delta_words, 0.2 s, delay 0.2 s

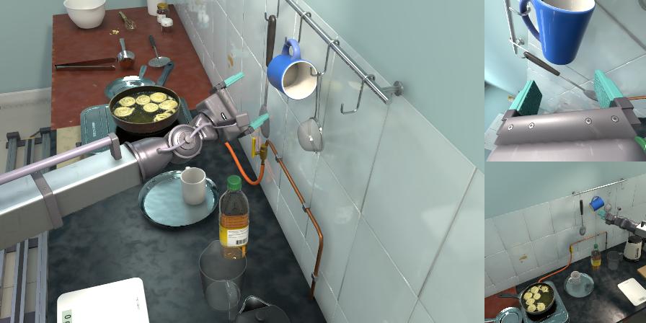R 23 535 850, 71 -14 69, 54 73 -41, 90. Base. Camera 1084, 1 64 77, 100 -2 0

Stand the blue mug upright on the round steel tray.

R right 33 up 16 near 71 tipaway 12 ccw 2 tipleft 5 B500500500
